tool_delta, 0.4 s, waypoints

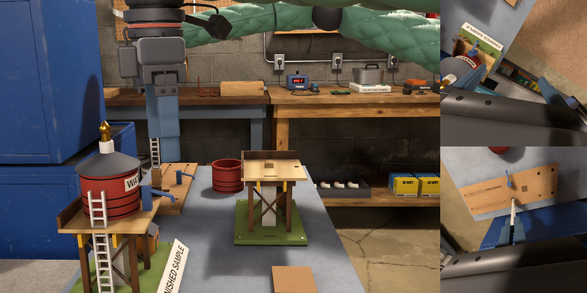R -190 207 1102, 0 100 -1, -5 -1 -100, 5. L -74 118 486, 0 100 0, 28 0 -96, 110. Base. Camera 416, -1 26 97, 100 2 0

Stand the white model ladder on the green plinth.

R510511407501500500495 L501500499500500500500 B500500500
